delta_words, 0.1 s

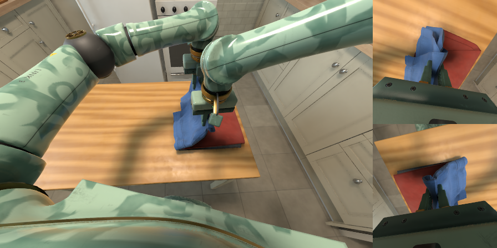R 70 346 225, 0 100 -1, -99 0 -10, 15. L 45 347 403, -1 100 0, 99 1 12, 15. Base. Camera 501, 0 85 53, 100 0 0

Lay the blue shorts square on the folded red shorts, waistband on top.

R right 11 down 11 tipaway 0 close 6 L right 11 down 11 away 1 tipaway 0 close 7 B500500500
